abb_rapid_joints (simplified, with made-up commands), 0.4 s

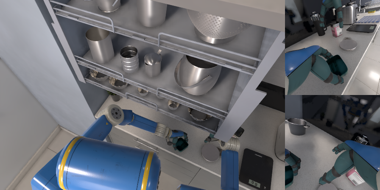R joints 6 33 1 97 47 -59 12, 577 -311 153, 8 36 -93, 100 -5 6, 96, tips 15 -10 124, 21 104 125, 4 104 125. L joints 76 10 -115 66 -118 4 -107, 500 -174 58, -31 -33 -89, -78 63 4, 75, tips 15 -3 125, 20 -93 126, 4 -94 125. Torso joints 861. Base. Camera 15 -115 1264, 54 19 -82, 27 -96 -4
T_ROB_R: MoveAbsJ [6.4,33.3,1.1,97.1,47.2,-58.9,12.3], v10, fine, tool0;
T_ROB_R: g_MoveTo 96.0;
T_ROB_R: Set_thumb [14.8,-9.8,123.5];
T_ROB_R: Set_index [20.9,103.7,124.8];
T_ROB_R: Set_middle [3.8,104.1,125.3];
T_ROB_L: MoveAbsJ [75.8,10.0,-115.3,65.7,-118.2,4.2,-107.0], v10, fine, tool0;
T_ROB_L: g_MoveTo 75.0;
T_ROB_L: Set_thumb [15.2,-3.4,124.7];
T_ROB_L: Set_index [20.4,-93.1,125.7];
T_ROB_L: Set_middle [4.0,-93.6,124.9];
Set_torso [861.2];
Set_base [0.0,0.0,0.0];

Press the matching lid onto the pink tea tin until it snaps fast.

T_ROB_R: MoveAbsJ [3.9,32.6,3.8,94.9,62.0,-53.9,0.5], v30, fine, tool0;
T_ROB_R: Set_thumb [14.9,-10.2,123.4];
T_ROB_R: Set_index [20.8,103.9,125.4];
T_ROB_R: Set_middle [3.8,104.5,125.3];
T_ROB_L: MoveAbsJ [81.9,7.4,-129.0,60.4,-116.5,-15.9,-80.8], v150, fine, tool0;
T_ROB_L: g_MoveTo 60.2;
T_ROB_L: Set_thumb [17.5,-46.9,117.5];
T_ROB_L: Set_index [19.8,-64.5,123.9];
T_ROB_L: Set_middle [4.3,-77.2,123.1];
Set_base [0.1,0.0,0.0];
